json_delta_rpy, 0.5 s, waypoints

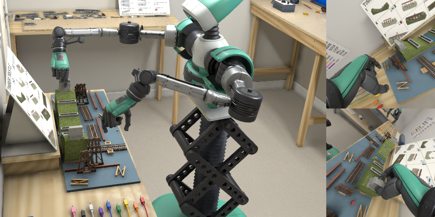R 629 -205 148, 1 0 -100, 1 100 0, 10, tips 15 30 124, 16 65 125, 7 45 62, -10 43 56, -22 41 51. L 505 332 203, 0 -1 -100, -100 0 0, 37, tips 15 -11 124, 15 -82 125, 6 -44 74, -10 -41 65, -21 -39 60. Base. Camera 777 1657 981, -28 -84 -46, -96 29 6

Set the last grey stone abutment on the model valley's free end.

{"right": {"position": {"x": 0.3, "y": 0.0, "z": -3.5}, "rotation": {"roll": -0.1, "pitch": 0.5, "yaw": 0.0}, "grip": 0.00, "thumb": {"thumb_x": 0.5, "thumb_y": 2.7, "thumb_z": -0.6}, "index": {"index_x": 0.4, "index_y": -2.3, "index_z": -0.5}, "middle": {"middle_x": 0.0, "middle_y": 0.1, "middle_z": 0.0}, "ring": {"ring_x": -0.2, "ring_y": 0.3, "ring_z": -0.2}, "little": {"little_x": 0.4, "little_y": 0.0, "little_z": 0.0}}, "left": {"position": {"x": 0.0, "y": 0.4, "z": -0.2}, "thumb": {"thumb_x": 0.0, "thumb_y": -0.1, "thumb_z": 0.0}, "index": {"index_x": 0.0, "index_y": -0.2, "index_z": 0.0}, "middle": {"middle_x": 0.0, "middle_y": 0.0, "middle_z": 0.1}, "ring": {"ring_x": 0.0, "ring_y": 0.0, "ring_z": -0.4}, "little": {"little_x": 0.3, "little_y": -0.1, "little_z": -0.4}}, "base": {"forward": -0.1, "left": 0.3, "turn_left": 0.0}}
